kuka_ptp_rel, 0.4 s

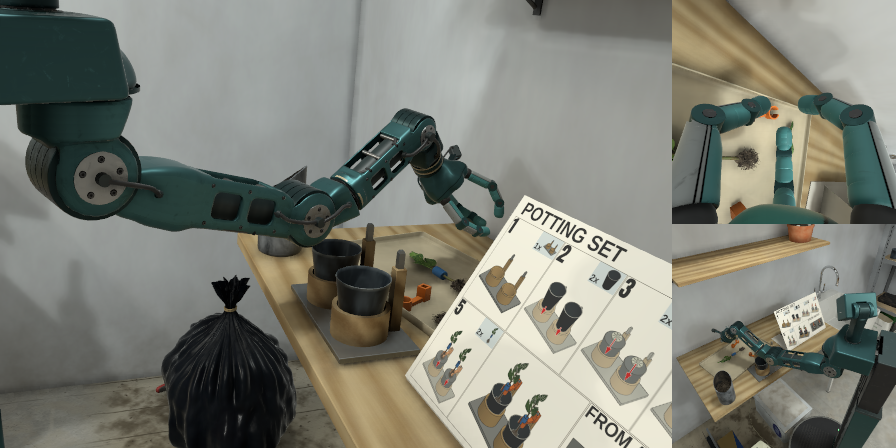R joints 4 66 57 6 -80 91, 794 -122 1006, 51 -60 -61, -46 -80 39, 34, tips 0 -25 152, 22 13 152, -22 13 152. Torso joints 533. Base. Camera -228 -717 1367, 68 66 -32, 71 -70 7

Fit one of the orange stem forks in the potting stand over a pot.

PTP_REL {A1 3.74, A2 1.10, A3 -1.45, A4 8.39, A5 2.81, A6 17.01}
GRIP(33.8)
